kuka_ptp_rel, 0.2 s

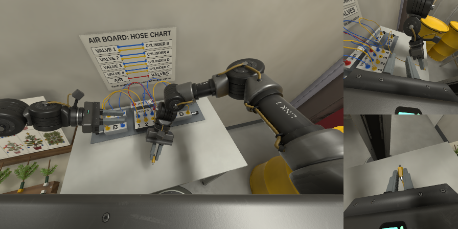R joints 86 -1 -110 96 -47 35 4, 297 78 115, -67 26 -69, 0 93 36, 14. L joints 75 79 -88 137 -22 6 75, 408 206 259, 30 -84 -44, -94 -34 1, 28. Torso joints 781. Base. Head 0 53. Camera 124 1 649, 61 0 -80, 0 -100 0

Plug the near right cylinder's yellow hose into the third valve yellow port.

R: PTP_REL {A1 -0.17, A2 7.39, A3 2.95, A4 4.99, A5 6.93, A6 -4.53, A7 -10.87}
R: GRIP(0.0)
L: PTP_REL {A1 0.02, A2 0.00, A3 0.01, A4 0.10, A5 -0.02, A6 -0.10, A7 0.04}
